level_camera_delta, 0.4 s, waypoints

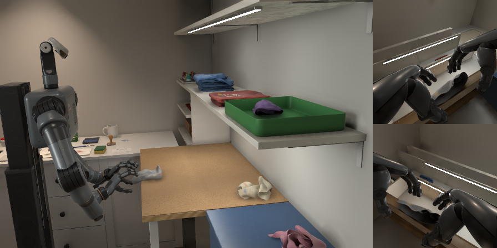R -296 636 1573, 83 31 47, 27 -95 15, 76, tips 17 0 124, 28 93 125, 6 93 125, -17 93 121. L -309 637 1670, 91 31 -27, -29 95 10, 76, tips 17 0 124, 28 -93 124, 6 -93 124, -17 -93 121. Base. Camera 1463, -1 22 98, 100 4 0

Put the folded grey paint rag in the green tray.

R541494505500500500499t500500500i500500500m500500500r500501500 L542493501500500501501t500499500i500500500m500500500r500500500 B500500500
